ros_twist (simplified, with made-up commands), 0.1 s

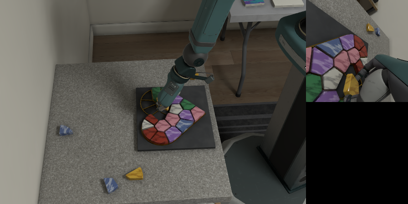R 525 -102 57, -3 -47 -88, 84 47 -27, 24, tips 16 19 124, 15 72 125, 7 45 63. Base. Camera 887 651 1063, -25 -59 -77, -92 39 0

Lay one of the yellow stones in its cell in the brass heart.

twist: {linear: {x: 0.002, y: -0.002, z: -0.027}, angular: {x: -0.03, y: -0.07, z: 0.00}}
gripper: {position: 0.009}
thumb: {thumb_x: 0.000, thumb_y: 0.000, thumb_z: 0.000}
index: {index_x: 0.000, index_y: 0.000, index_z: 0.000}
middle: {middle_x: 0.000, middle_y: 0.000, middle_z: 0.000}
cmd_vel: {linear: {x: 0.000, y: 0.000}, angular: {z: 0.00}}
